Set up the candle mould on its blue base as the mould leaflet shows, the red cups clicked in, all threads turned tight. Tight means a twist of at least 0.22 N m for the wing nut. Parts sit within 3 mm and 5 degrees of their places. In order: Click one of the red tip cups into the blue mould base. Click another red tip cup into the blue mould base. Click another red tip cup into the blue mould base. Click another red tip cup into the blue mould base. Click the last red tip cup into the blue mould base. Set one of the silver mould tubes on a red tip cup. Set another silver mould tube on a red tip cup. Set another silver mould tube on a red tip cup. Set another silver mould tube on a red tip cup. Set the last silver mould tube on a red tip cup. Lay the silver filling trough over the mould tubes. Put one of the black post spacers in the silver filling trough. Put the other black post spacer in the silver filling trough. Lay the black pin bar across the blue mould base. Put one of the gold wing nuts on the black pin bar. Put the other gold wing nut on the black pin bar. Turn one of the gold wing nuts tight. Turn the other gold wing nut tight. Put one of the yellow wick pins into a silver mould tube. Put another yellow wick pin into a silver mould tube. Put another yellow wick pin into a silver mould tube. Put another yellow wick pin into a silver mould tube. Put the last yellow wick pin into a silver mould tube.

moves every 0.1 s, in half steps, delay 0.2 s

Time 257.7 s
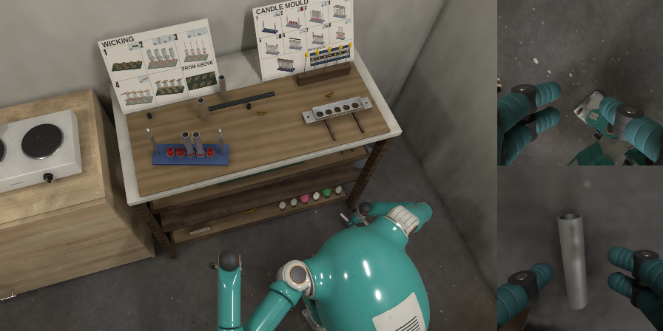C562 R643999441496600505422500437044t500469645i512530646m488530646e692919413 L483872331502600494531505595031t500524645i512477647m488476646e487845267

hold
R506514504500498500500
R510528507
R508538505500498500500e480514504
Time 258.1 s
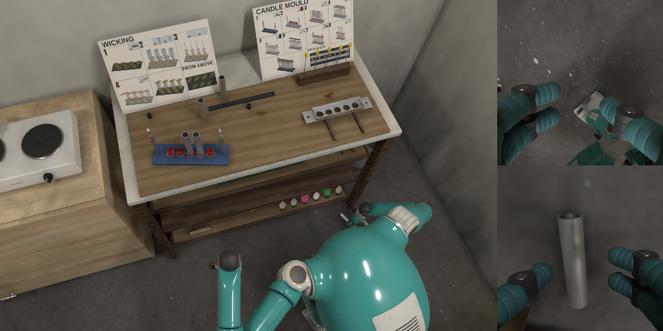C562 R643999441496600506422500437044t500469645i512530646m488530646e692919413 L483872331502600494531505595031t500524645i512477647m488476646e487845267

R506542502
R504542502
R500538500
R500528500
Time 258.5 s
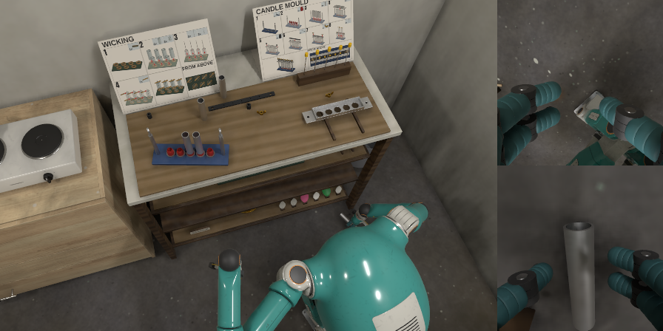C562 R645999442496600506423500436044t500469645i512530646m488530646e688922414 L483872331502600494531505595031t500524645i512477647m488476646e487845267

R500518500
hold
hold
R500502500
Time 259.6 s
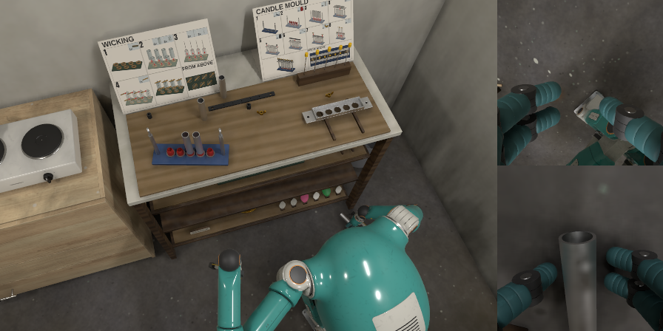C562 R644999442495600505423500436037t500473645i512528646m488527646e683926413 L483872331502600494531505595031t500524645i512477647m488476646e487845267

Rt500504500i500501500m500496500
Rt500504500i500501500m500496500
Rt500504500m500496500
Rt500504500m500496500
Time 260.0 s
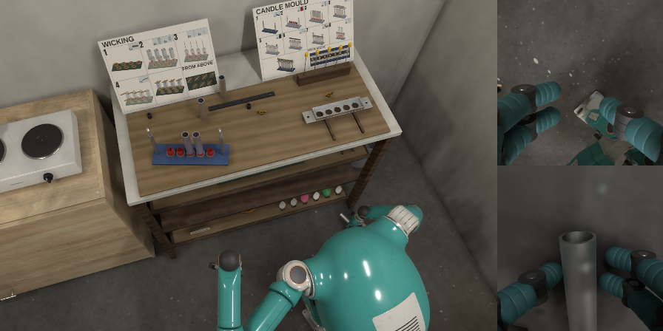C562 R644999442495600505423500436030t500478645i512528646m488522646e683926413 L483872331502600494531505595031t500524645i512477647m488476646e487845267

Rt500499500m500501500
Rt500505498i500495499m500496499
Rt500512495i500490498m500491497
Rt500517494i500486497m500487496
Rt500514495m500486496
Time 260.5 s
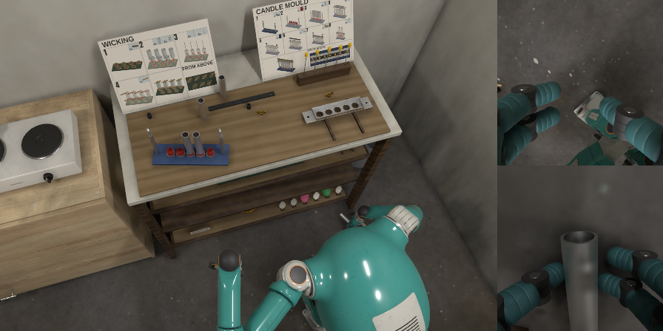C562 R645999442495600505423500436027t500480645i512528646m488521646e683926413 L483872331502600494531505595031t500524645i512477647m488476646e487845267

R500500500t500514495m500484495
Ri500492498
R500494500
R500486500
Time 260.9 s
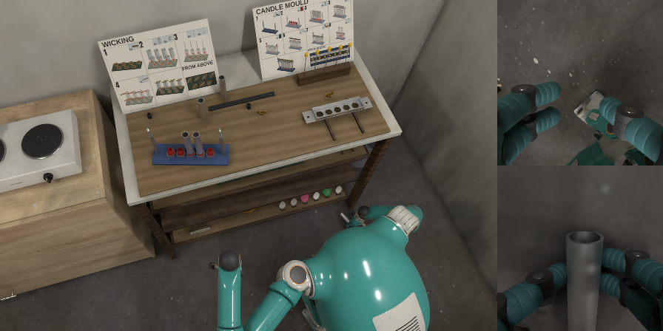C562 R645999442496600506423500436021t500483644i512522645m488520646e683926413 L483872331502600494531505595031t500524645i512477647m488476646e487845267

R502476498
R504464494
R509448489
R514436479e552456500
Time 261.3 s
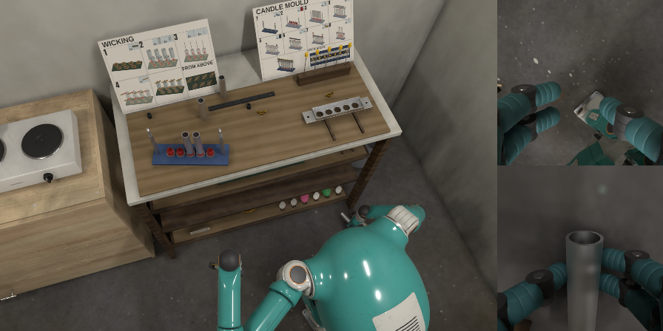C562 R645999441496600506423500436021t500483644i512522645m488520647e686924413 L483872331502600494531505595031t500524645i512477647m488476646e487845267

R520426469e560446499
R525418466e563438495
R525414464e559434495
R523412464e554428496
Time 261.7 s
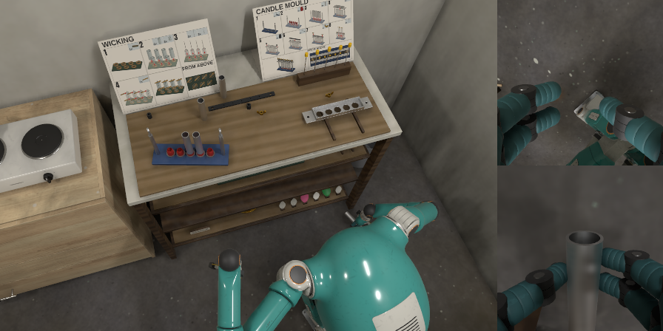C562 R649999436496600506423501436021t500483644i512522645m488520647e697915412 L483872331502600494531505595031t500524645i512477647m488476646e487845267

R521412467e548426500
R518414473e540426505
R514424477e531430510
R511434483
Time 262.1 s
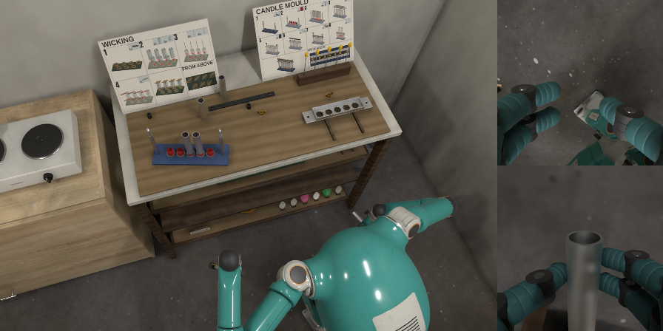C562 R653999429496600506423501436021t500483644i512522645m488520647e708900411 L483872331502600494531505595031t500524645i512477647m488476646e487845267

R507450490
R502466496
R500484498
Rm500483494
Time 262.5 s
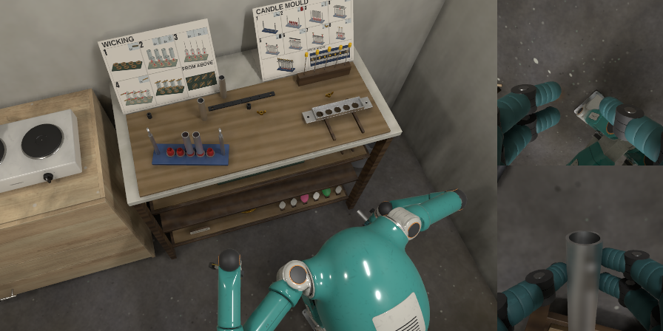C562 R655993426496600506423501436021t500483644i512522645m488520647e714887413 L483872331502600494531505595031t500524645i512477647m488476646e487845267

R500500500500498500500
hold
hold
hold
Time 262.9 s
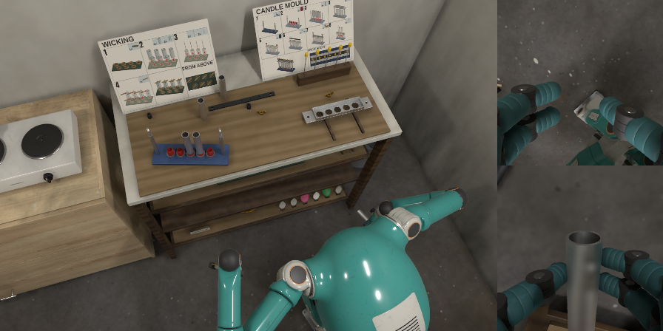C562 R655992426496600506423500436021t500483644i512522645m488520647e714885414 L483872331502600494531505595031t500524645i512477647m488476646e487845267

R500496502 L500496500
R500490502e505498482 L500490500e502484498
R502482500e511500467 L500484500e506470494
R502476500e509496465 L502476498e509462493
R500472500e506488468 L500470498e509454493
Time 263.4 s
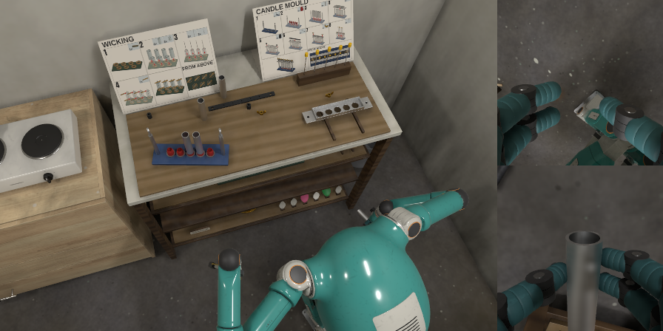C562 R655990426495600506423500436021t500483644i512522645m488520647e714885413 L483870331502600494531505595031t500524645i512477647m488476646e487844267

R500464502502500500500e506482468 L500464500e511442491
R500458500e507478466 L500460500e511436491
R500452502e506474468 L500454500e511434491
R500448502e506470472 L500446498e509432493
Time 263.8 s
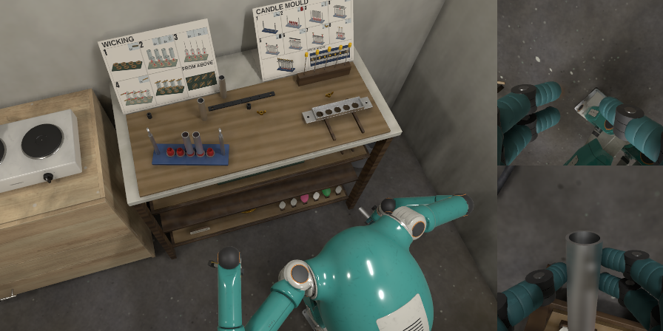C562 R656983426495600506423501436021t500483644i512522645m488520647e716882406 L483863331502600494531505595031t500524645i512477647m488476646e489834265

R500454500e504472476 L502452500e507438492
R500462500e502474478 L500462500e505444492
R500460500e500474480 L500462500e505444492
R500458500e502470480 L500458500502500500500e505442492
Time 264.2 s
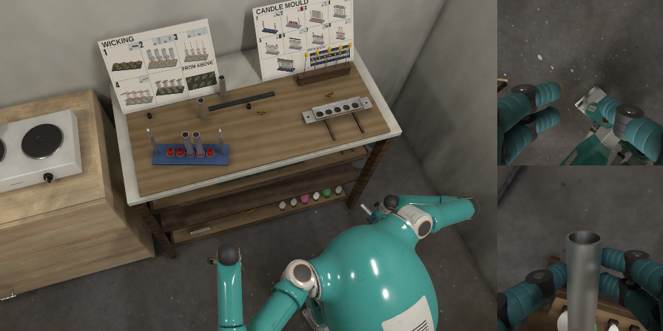C562 R655973427495600506423501436021t500483644i512522645m488520647e717876400 L484852331502600494531505595031t500524645i512477647m488476646e490819264

R500456500e502468480 L500454500e504440494
R500456500e499468482 L500456500e502440496
R500456500e499468484 L500458500e502440496
R498456502e499468484 L500458502e502442496
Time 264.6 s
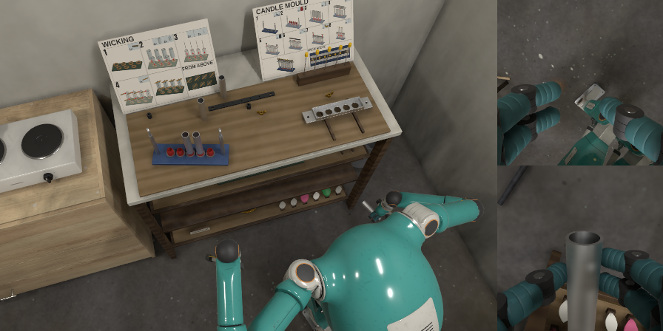C562 R655963427495600506423500436021t500483644i512522645m488520647e717870396 L484843331502600495531504595031t500524645i512477647m488476646e491807262

R500456502e499468486 L500456500e502442498
R500456500e501466486 L500454500e502444498
R500458500e501466488 L500458500e502448498
R500460500e499468488 L500462500e500450498
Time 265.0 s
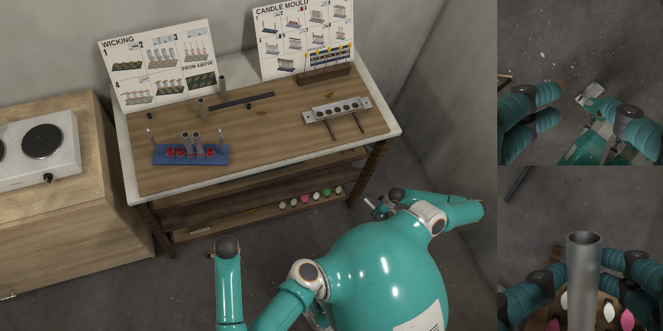C562 R655954427495600506423501436021t500483644i512522645m488520647e717863392 L483833331502600495531504595031t500524645i512477647m488476646e492794262

R500458500e499468488 L500458500e500448498
R500454500t500513495e501464488 L500454502e502446500
R500458500e501466490 L500458502e502450500
R500460500e501468490 L500460500e500454500
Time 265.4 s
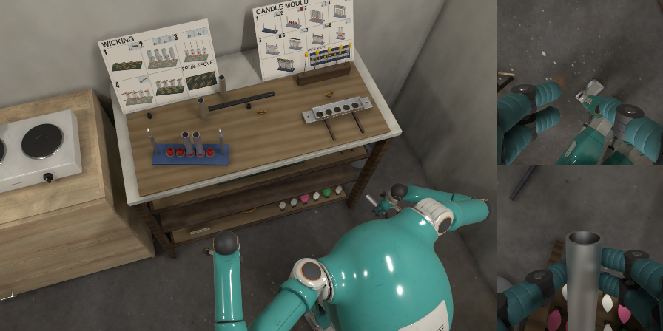C562 R655943427495600506423501436021t500483645i512522645m488520646e717854389 L483823331502600495531504595031t500524645i512477647m488476646e492780261

R500458500e501468490 L500458500e500454500
R500458500e501466492 L500458500e500454500
R500456500e501466492 L500456500e502454500
R500458500e501468492 L498458500e502454500
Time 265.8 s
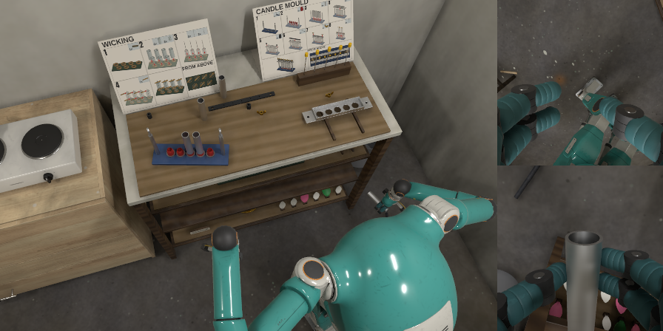C562 R655935427495600506423500436021t500483645i512522645m488520646e717849388 L483815331502600495531504595031t500524645i512477647m488476646e492772261

R500460502e499468492 L500460500e500456500
R500458502e499466492 L500458500e500454500
R500456500e499464492 L500456500e500452500
R500456500e499464490 L500456500e500452498
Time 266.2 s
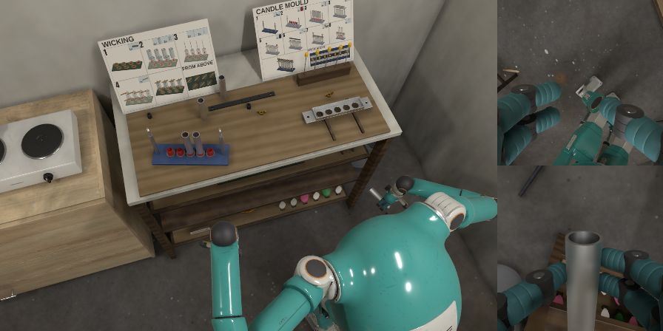C562 R655926427495600506423500436021t500483645i512522645m488520646e716842386 L483806331502600495531504595031t500524645i512477647m488476646e492762261

R500454502e499464490 L500454500e502450498
R498454502502502502500e499464492 L500454500e502450498
R498456502e499464492 L500456500e500454498
R500458500500500500500e497466492 L500460500e500454498
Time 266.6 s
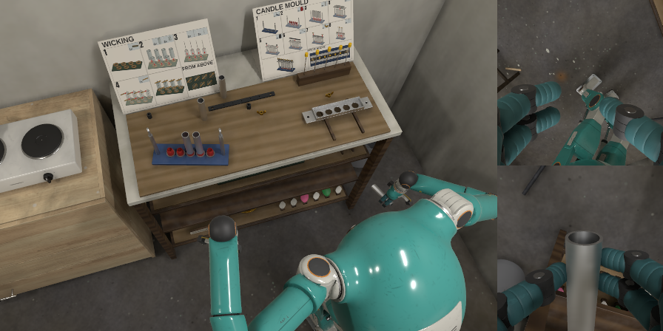C562 R655916427495600507423500436021t500483645i512522645m488520646e716834384 L483796331502600495531504595031t500524645i512477647m488476646e492751261

R500458500e497466492 L500460500e500454498
R500462500e497468492 L500460500e498454496
R500460500e495468490 L500458500e498454496
R500458500e495466490 L500458500502500502500e498454496
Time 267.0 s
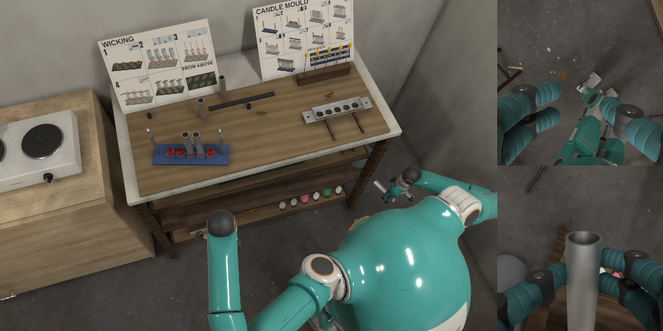C562 R655907427495600507423500436021t500483645i512522645m488520646e716826383 L483787331502600495531504595031t500524645i512477647m488476646e492741261

R500458500e495466490 L500458498e496454496
R500460500e495466488 L500462498500500500500e494452498
R500464498e493468487 L500466500e492454499
R502472498e491472485 L500472502e488460501
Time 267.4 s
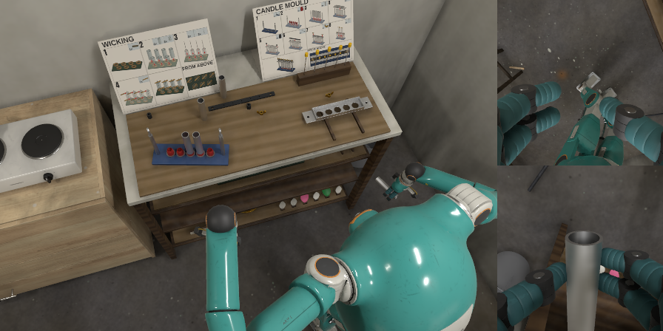C562 R655898427495600507423500436021t500483645i512522645m488520646e715819380 L483778331502600496531504595031t500524645i512477647m488476646e491731260

R502478496e491480487 L500478502498500500500e490470501
R502484496e495488490 L500484500e494480504
R502494494498500498500e496496494 Le496490504
R500496498 L500496502500500500500
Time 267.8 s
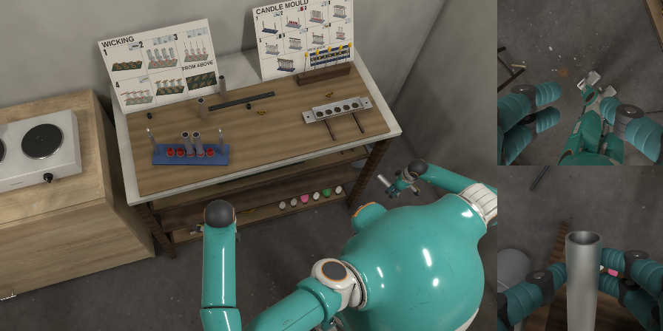C562 R655893427495600507423500436021t500483645i512522645m488520646e713813377 L483772331502600494531505595031t500524645i512477647m488476646e489722260

R500498500
R500498500500500500500m500483493
hold
hold
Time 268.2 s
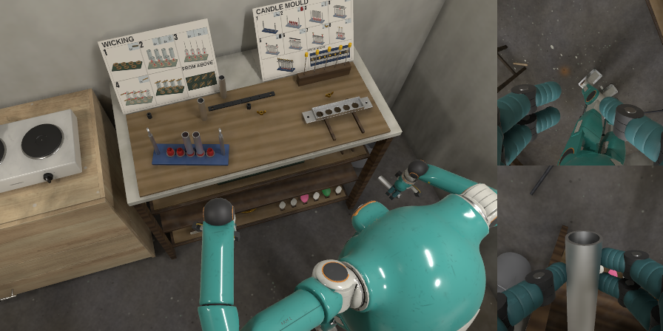C562 R656893426496600506423500436021t500483645i512522645m488520646e712813376 L483772331503600494531505595031t500524645i512477647m488476646e488721261

R473490506502484506500
R445484510505466514500
R429478509507456517500
R423474504509452519500
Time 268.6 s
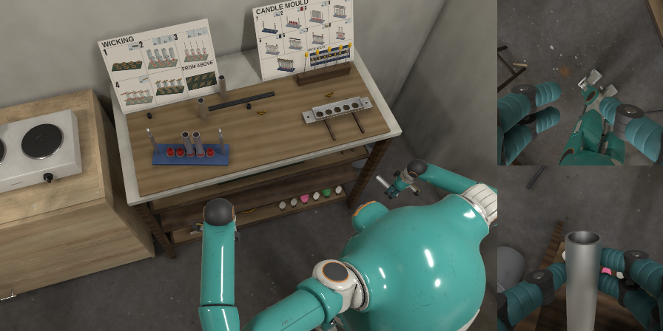C562 R650891427490599506432498427021t500483645i512522645m488519646e712813379 L483772331503600494531505595031t500524645i512477647m488476646e488721261

R417468504510448521500
R416464501514444523500
R412460499516440523500
R408456495518436523500
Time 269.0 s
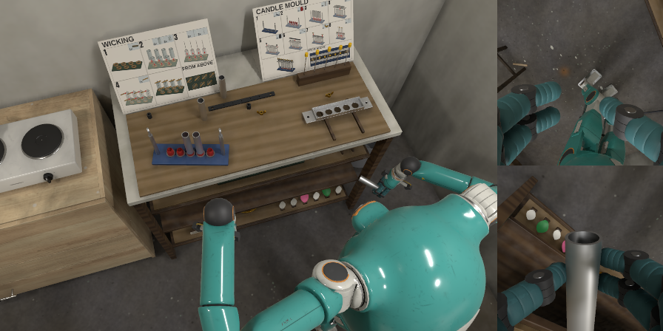C562 R634886427475597506460496408021t500483645i512522645m488519646e710812383 L483772331503600494531505595031t500524645i512477647m488476646e488721261

R407450489522434526500
R409446483524434528500
R411442479528434528500
R414438477530434530500
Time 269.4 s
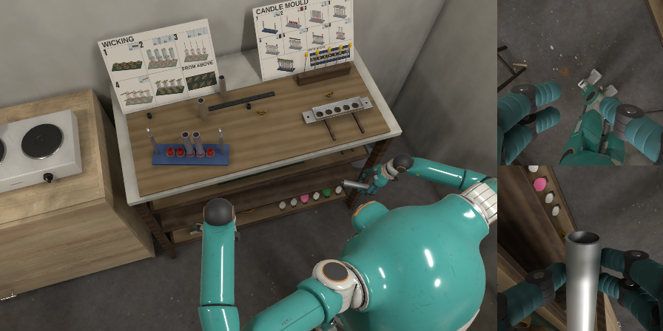C562 R614876425455589503507507401021t500483645i512522645m488519646e706811390 L483772331503600494531505595031t500524645i512477647m488476646e488721261

R418436474532434531500
R422434470536434531500
R428430466540436533500
R435430465541440535500
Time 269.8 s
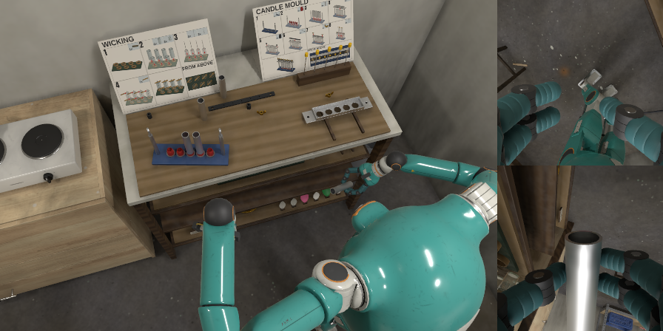C562 R595863420437577495549534420021t500483645i512522645m488519646e702809398 L483772331503600494531505595031t500524645i512477647m488476646e488721261

R441430463541442535500
R445430462543444535500
R451428462545448536500
R459430465547452536500
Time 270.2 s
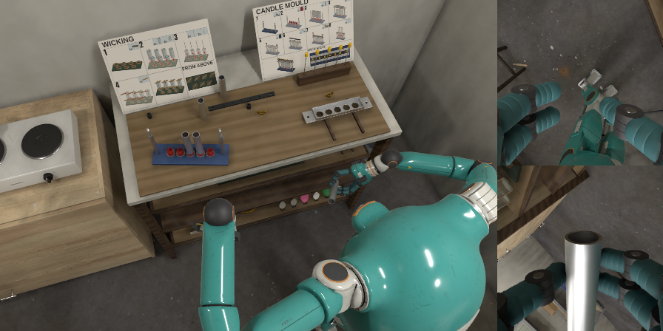C562 R581847412423562484563568462021t500483645i512522645m488519646e699807404 L483772331502600494531505595031t500524645i512477647m488476646e488721261

R464432467547458538500
R468434469547462538500
R472436472547466536500
R478440474547468536500
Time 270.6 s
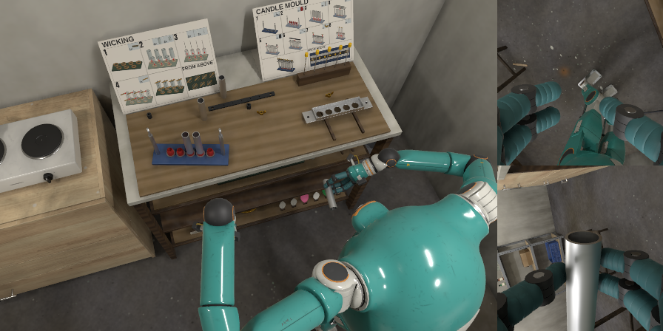C562 R571832404415547475546588509021t500483645i512522645m488519646e695805408 L483772331503600494531505595031t500524645i512477647m488476646e488721261

R482442479548472534500
R483444483548478534500
R487448487548482532500
R489452491548486530500
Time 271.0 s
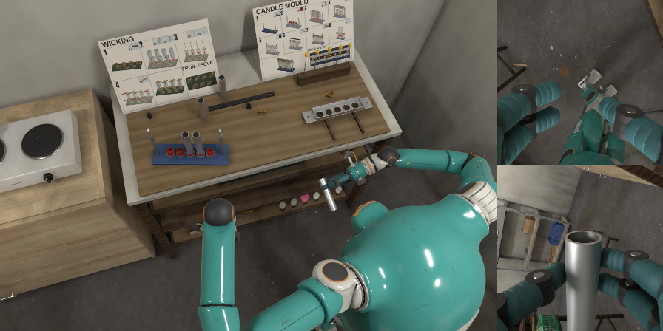C562 R567818399411534470516586549021t500483645i512522645m488519646e693805410 L483772331503600494531505595031t500524645i512477647m488476646e488721261

R490456495546488528500
R492458497544492527500
R494460502544494525500
R496464504542496521500
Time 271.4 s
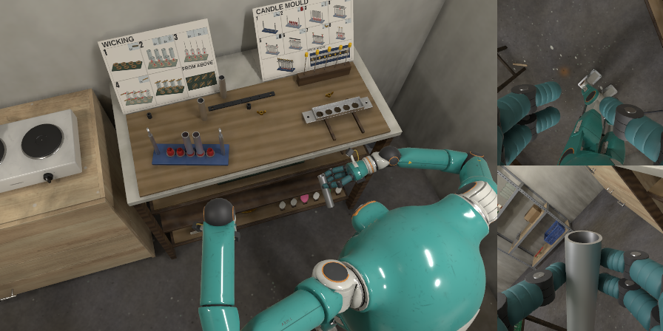C562 R564808397408524470492564576021t500483645i512522645m488519646e692805411 L483772331503600494531505595031t500524645i512477647m488476646e488721261

R498468506541500519500
R497472508539502517500
R499474510537502515500
R499478512537502513500
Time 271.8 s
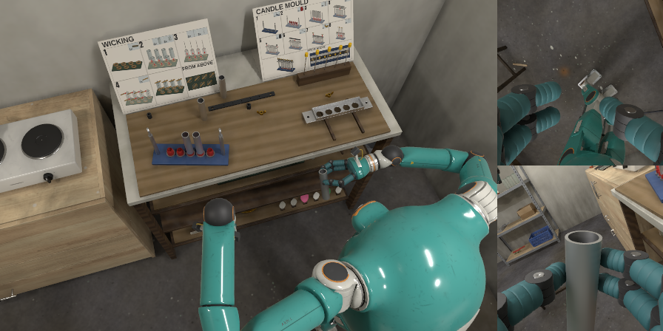C562 R563800398405518475483535592021t500483645i512522645m488519646e692804411 L483772331503600494531505595031t500524645i512477647m488476646e488721261

R499480512533504511500
R501482512531504508500
R501486510528504506500
R501488510524504506500
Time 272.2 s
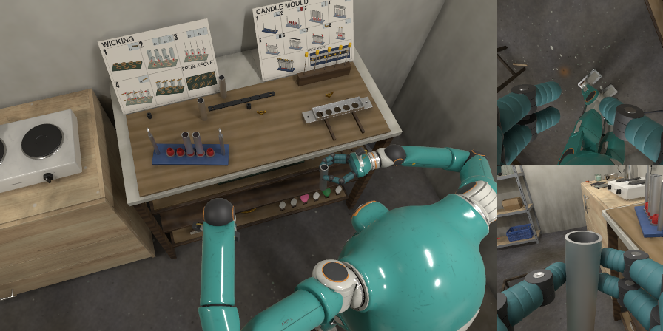C562 R563796401403515481482508598021t500483645i512522645m488519646e692804412 L483772331503600494531505595031t500524645i512477647m488476646e488721261

R502492506514502503500
hold
hold
hold
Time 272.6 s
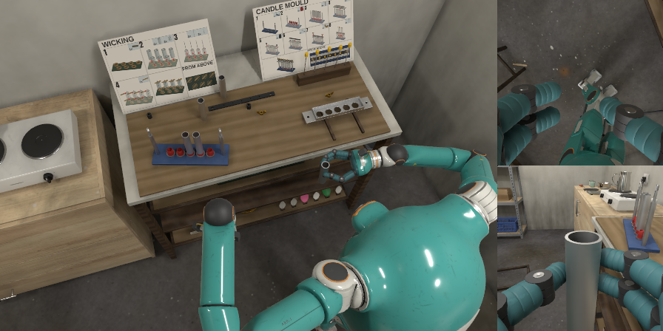C562 R563793403402514485484493599021t500483645i512522645m488519646e693803412 L483772331503600494531505595031t500524645i512477647m488476646e488721261

B502501499
B505505498
B511509495
R496502502 B517514493
B522519490
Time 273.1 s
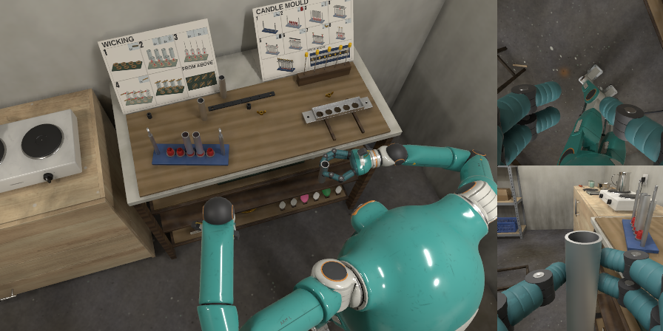C562 R562793404402514486485493599021t500483645i512522645m488519646e692803412 L482771332502600494531505595031t500524645i512477647m488476646e487721261

B527523488
B531526486
B535529484
B538531483
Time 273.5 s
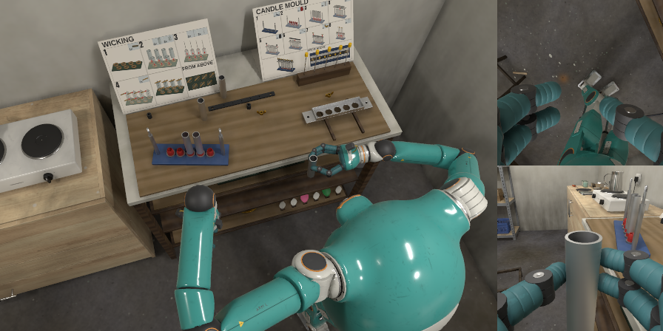C562 R552794410402514489488493599021t500483645i512522645m488519646e683803414 L470772341502600494534505594031t500524645i512477647m488476646e474721269

B541533482
B543535481
B544536480
B544536480
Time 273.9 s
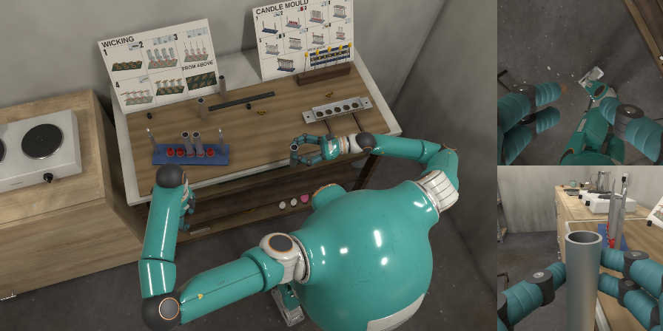C562 R537794422401514494493493600021t500483645i512522645m488519646e669803418 L451772357502600494539505592031t500524645i512477647m488476646e452721284

B544536480
L500500500 B543535480
B541534481
B538532483
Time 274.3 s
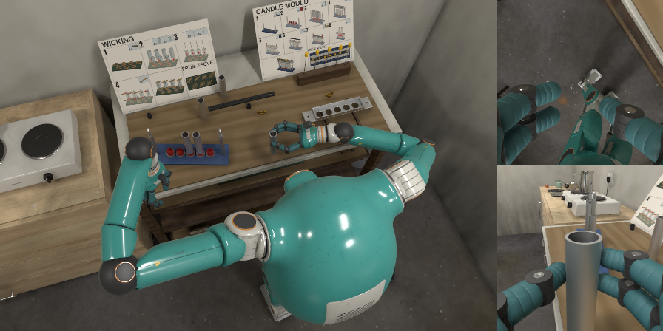C562 R520794435401514500499493600021t500483645i512522645m488519646e651803424 L430772377502600494545505589031t500524645i512477647m488476646e428721303

B534529485
B531525486
B527522488
B521518490
